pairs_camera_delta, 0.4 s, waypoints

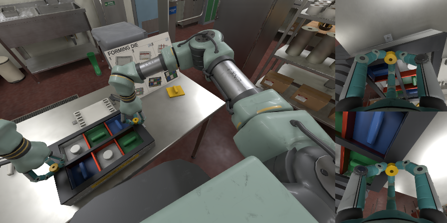R -151 43 635, 0 64 76, 79 -47 39, 23, tips 0 -18 145, 18 9 145, -17 10 146. L -419 205 497, 0 64 77, -79 -47 40, 23, tips 0 19 145, 17 -11 146, -17 -8 146. Base. Head -27 50. Camera 594, 0 -64 -77

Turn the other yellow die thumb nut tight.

R: position x=+1 y=+0 z=-1 rotation rx=-0.2 ry=+35.5 rz=+42.2 grip=-14 thumb thumb_x=+0 thumb_y=+8 thumb_z=-4 index index_x=-16 index_y=-5 index_z=-7 middle middle_x=+13 middle_y=-9 middle_z=-7 | L: position x=-1 y=+0 z=+0 rotation rx=-0.1 ry=+35.2 rz=+42.1 grip=-15 thumb thumb_x=+0 thumb_y=-12 thumb_z=-6 index index_x=-17 index_y=+12 index_z=-10 middle middle_x=+20 middle_y=+7 middle_z=-11 | base forward=+0 left=+0 turn_left=+0.0 | head pan=+0.1 tilt=+0.0
